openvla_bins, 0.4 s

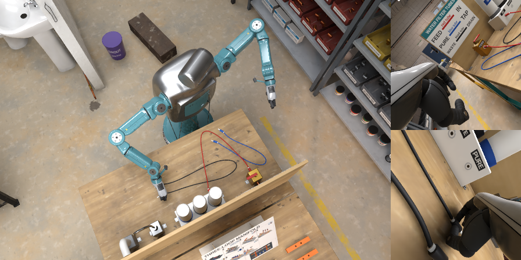R -214 412 1892, -18 56 81, 48 77 -42, 1, tips 17 34 105, 18 58 107, 6 43 71. L 475 -154 1900, 21 64 74, -10 -73 67, 14, tips 18 -27 106, 17 -67 108, 6 -43 74. Base. Camera 1897, -3 -38 -93

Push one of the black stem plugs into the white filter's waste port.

128 126 123 128 127 126 0 129 132 126 129 123 125 128 128 125 128 128 128 128 128 128 36 128 128 128 128 128 128 128 128 128 128 128 128
